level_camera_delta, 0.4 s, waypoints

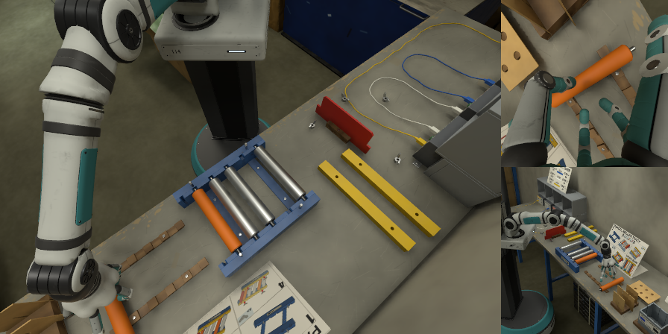R -404 631 -38, -27 94 -21, 75 34 57, 53, tips 0 -35 146, 112 -36 129, 20 27 147, -20 27 147, -113 -37 129. Camera 721, -6 90 44, 100 7 0

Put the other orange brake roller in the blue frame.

R484556489500500500499t500501500i501499500m500500500r500500500l500500500
